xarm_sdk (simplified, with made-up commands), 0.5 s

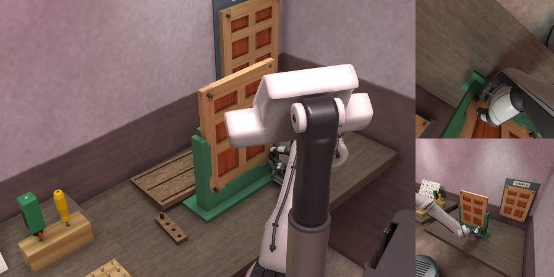R 415 -673 107, 96 -25 -9, -9 2 -100, 22, tips 21 45 177, 33 88 178, 9 88 178, -14 57 93, -31 55 84. Base. Camera -240 603 1133, 49 -67 -55, -83 -56 -5
arm.set_servo_cartesian([415.5, -673.3, 106.8, -95.3, 0.0, -104.8])
arm.set_gripper_position(139)
arm.move_thumb(21.3, 44.7, 176.6)
arm.move_index(33.3, 88.1, 177.5)
arm.move_middle(9.3, 88.4, 178.1)
arm.move_ring(-14.0, 56.8, 93.4)
arm.move_little(-30.6, 55.2, 84.4)
base.move(0.0, 0.0, 0.0)

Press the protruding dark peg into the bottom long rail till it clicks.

arm.set_servo_cartesian([439.6, -678.7, 108.8, -94.9, -0.1, -104.5])
arm.move_thumb(21.4, 45.1, 176.6)
arm.move_index(33.8, 88.8, 178.4)
arm.move_middle(9.3, 88.5, 178.2)
arm.move_ring(-14.1, 56.6, 93.2)
arm.move_little(-30.3, 55.2, 84.4)
base.move(-0.7, 0.2, -0.1)
